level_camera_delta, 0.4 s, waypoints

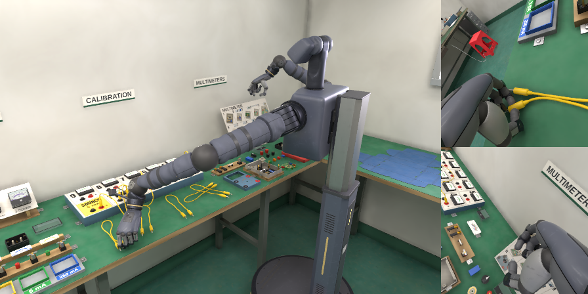R 205 405 1751, -5 98 -19, -96 0 29, 11, tips 17 28 106, 17 66 108, 7 44 74, -10 41 66, -21 40 59. L -350 781 955, 0 100 0, 20 0 98, 0, tips 18 -37 105, 19 -57 107, 7 -44 68, -10 -40 60, -21 -40 54. Base. Camera 776, 0 37 93, 100 0 0

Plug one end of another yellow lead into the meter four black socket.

R500500500500500500499t500501499i500499500m500500500r500500500l500500499 L500495500t502483490i504519487m500500496r500499497l500499497 B500500500
